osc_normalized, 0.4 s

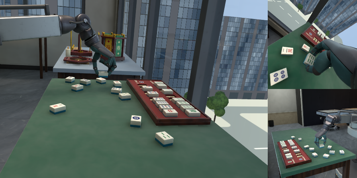R 670 446 78, -2 -1 -100, 98 22 -2, 38, tips 15 18 122, 24 71 123, 6 71 123, -8 29 64, -17 31 57. Base. Camera 769 -570 306, 4 96 -28, 100 -2 9

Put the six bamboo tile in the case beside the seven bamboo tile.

[0.175, 0.309, -0.036, 0.003, -0.007, -0.021, 0.51, 0.000, 0.000, 0.000, 0.000, 0.000, 0.000, 0.000, 0.000, 0.000, 0.000, 0.000, 0.000, 0.000, 0.000, 0.000, 0.000, 0.000, 0.000]
